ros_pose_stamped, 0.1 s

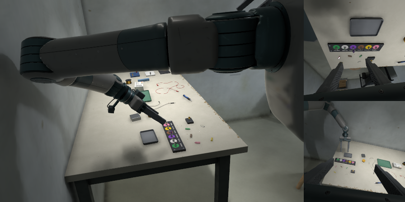R 649 -15 519, -9 81 -58, 99 16 6, 128. L 499 396 125, 25 -65 -72, 94 35 0, 70. Camera -412 392 594, 92 3 -39, -1 -100 -9
right_pose: {position: {x: 0.6486, y: -0.0154, z: 0.5192}, orientation: {x: -0.566, y: -0.685, z: -0.318, w: 0.331}}
right_gripper: {position: 0.1280}
left_pose: {position: {x: 0.4988, y: 0.3963, z: 0.1246}, orientation: {x: 0.527, y: 0.762, z: -0.213, w: 0.308}}
left_gripper: {position: 0.0703}

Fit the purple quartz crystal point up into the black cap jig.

right_pose: {position: {x: 0.6491, y: -0.0157, z: 0.5189}, orientation: {x: -0.566, y: -0.685, z: -0.319, w: 0.331}}
left_pose: {position: {x: 0.4939, y: 0.4080, z: 0.1387}, orientation: {x: 0.528, y: 0.762, z: -0.215, w: 0.308}}
